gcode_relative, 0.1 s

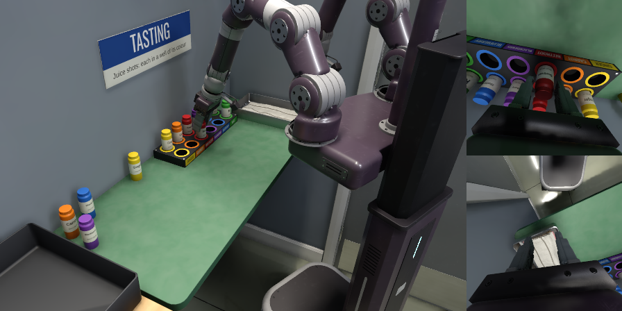R 361 -163 150, 0 0 -100, -17 98 0, 44. L 526 215 79, 31 13 -94, -41 91 -1, 44. Base. Camera -466 854 706, 66 -52 -54, -61 -79 2

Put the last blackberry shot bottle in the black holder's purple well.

T2 G91 G1 X-0.6 Y-0.1 Z12.0
